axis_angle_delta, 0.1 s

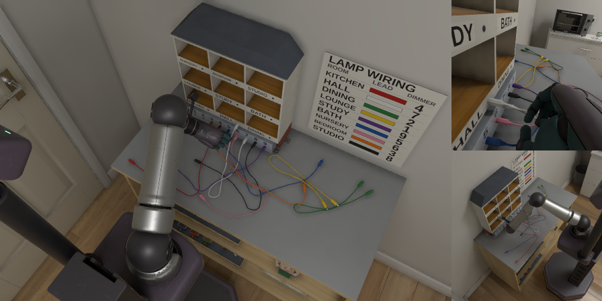R 597 116 65, 49 -21 -85, -11 -98 18, 0, tips 18 35 107, 19 55 109, 6 43 74, -10 40 66, -21 39 60. Base. Camera -88 -370 1327, 43 30 -85, 51 -86 -5

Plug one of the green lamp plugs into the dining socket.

position: 0.3 -8.2 0.0; rotation: 0.59 0.05 -0.81 2.5; gripper: 0.0; thumb: 0.0 0.2 0.0; index: 0.1 -0.4 -0.1; middle: 0.0 0.0 0.0; ring: 0.0 0.0 0.0; little: 0.1 0.0 0.0
